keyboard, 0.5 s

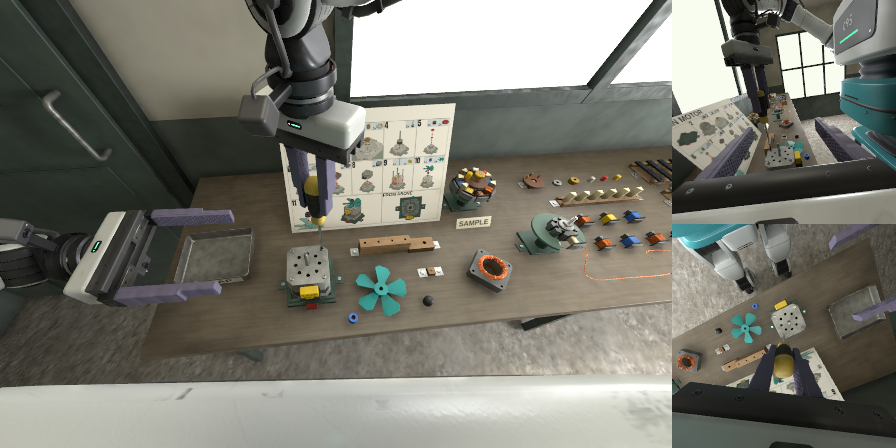R -33 300 263, 1 100 0, -88 1 47, 28. L -179 316 184, 99 5 10, 10 0 -100, 112. Base. Head -1 54. Camera 1354, 0 81 59, 100 0 0

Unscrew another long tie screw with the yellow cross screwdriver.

R> d1 q62 x28
